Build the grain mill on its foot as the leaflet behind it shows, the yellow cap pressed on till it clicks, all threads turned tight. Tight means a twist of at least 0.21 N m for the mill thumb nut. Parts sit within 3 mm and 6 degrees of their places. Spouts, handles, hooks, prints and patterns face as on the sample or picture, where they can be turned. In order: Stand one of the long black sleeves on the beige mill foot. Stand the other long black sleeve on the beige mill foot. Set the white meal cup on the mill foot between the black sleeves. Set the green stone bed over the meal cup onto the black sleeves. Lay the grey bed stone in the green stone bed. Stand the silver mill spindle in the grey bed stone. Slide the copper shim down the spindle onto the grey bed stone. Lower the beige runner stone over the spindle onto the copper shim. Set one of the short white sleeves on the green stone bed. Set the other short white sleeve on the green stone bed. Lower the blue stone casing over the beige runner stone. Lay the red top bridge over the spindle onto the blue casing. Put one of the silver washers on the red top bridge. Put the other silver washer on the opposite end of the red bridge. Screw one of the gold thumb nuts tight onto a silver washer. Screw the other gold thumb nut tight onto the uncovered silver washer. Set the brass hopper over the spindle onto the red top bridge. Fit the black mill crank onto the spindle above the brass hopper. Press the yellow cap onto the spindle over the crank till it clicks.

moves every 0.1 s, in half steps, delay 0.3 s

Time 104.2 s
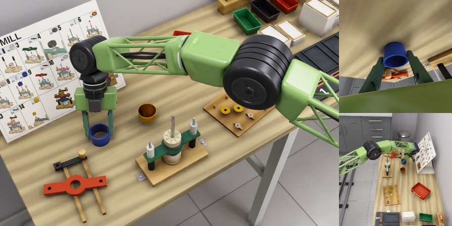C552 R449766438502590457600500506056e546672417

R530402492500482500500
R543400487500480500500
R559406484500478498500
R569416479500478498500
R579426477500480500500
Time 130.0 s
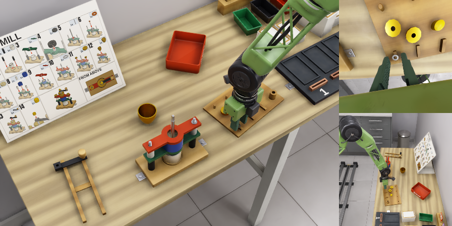C552 R550769449500600500573500568028e591602420

hold
R500500500500500500497
hold
R500500500500500500494
hold
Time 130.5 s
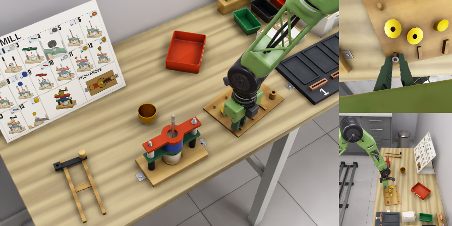C552 R550770449500600500573500568015e590603421

hold
hold
R500500500500500500495
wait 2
R500482500
R498460498
R494430496500502500500
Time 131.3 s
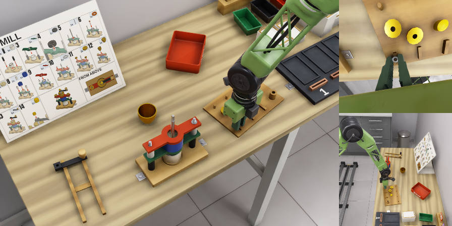C552 R550770449500600500573500568014e590603421

R487412493500504500500
R477400486500504500500
R464400476500504500500
R448408469500506500500
R437418462500506500500
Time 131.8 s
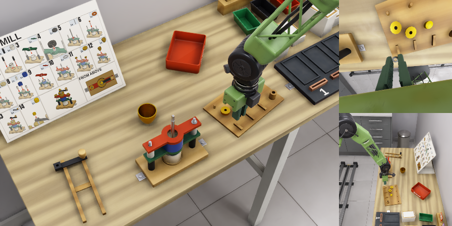C552 R547751448500600500575500566014e598590412

R427432457500504500500
R420440451500504500500
R414450450498504500500
R412454448498504500500
R412456448500504500500
